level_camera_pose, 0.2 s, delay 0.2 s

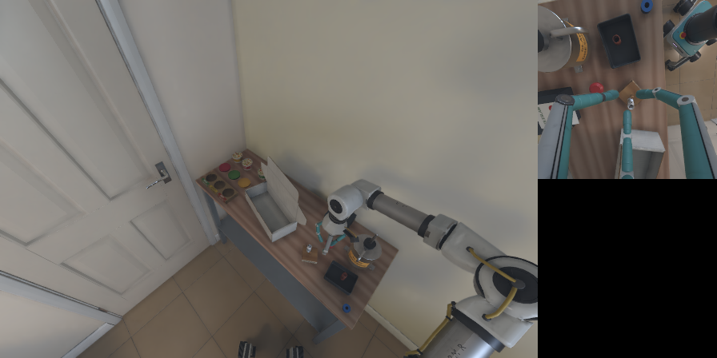R 227 802 378, 1 100 -1, -99 0 -12, 34, tips 0 -23 200, 20 12 199, -20 12 199. Base. Camera 975, 0 74 68, 100 0 0
R557700344501600499401500488034t500500500i500500500m500500500 B500500500

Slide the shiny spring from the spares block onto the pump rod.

R545718354499600500403499474034
